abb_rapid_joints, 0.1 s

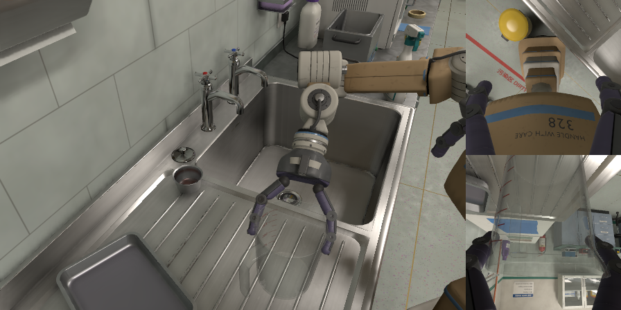R joints 67 46 -44 114 -71 -10 3, 476 -148 1062, 47 62 -63, -80 60 0, 109, tips 0 -64 147, 0 62 147. L joints 166 -15 -124 77 -27 81 -59, 283 -25 1237, 0 0 -100, 0 -100 0, 126, tips 0 75 146, 0 -74 147. Torso joints 509. Camera 689 201 1560, -24 -74 -63, -95 31 -1
T_ROB_R: MoveAbsJ [67.0,46.0,-44.2,114.0,-70.6,-10.2,2.6], vmax, fine, tool0;
T_ROB_R: g_MoveTo 109.0;
T_ROB_R: Set_thumb [0.0,-64.0,146.7];
T_ROB_R: Set_index [0.0,61.6,147.3];
T_ROB_L: MoveAbsJ [166.2,-15.3,-124.2,77.3,-26.7,80.9,-59.3], vmax, fine, tool0;
T_ROB_L: g_MoveTo 126.1;
T_ROB_L: Set_thumb [0.0,74.6,146.0];
T_ROB_L: Set_index [0.0,-74.1,146.5];
Set_torso [509.4];

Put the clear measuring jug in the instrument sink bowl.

T_ROB_R: MoveAbsJ [66.8,46.7,-43.8,114.6,-70.5,-10.1,3.0], vmax, fine, tool0;
T_ROB_R: g_MoveTo 93.6;
T_ROB_R: Set_thumb [0.0,-49.4,148.7];
T_ROB_R: Set_index [0.0,35.6,148.8];
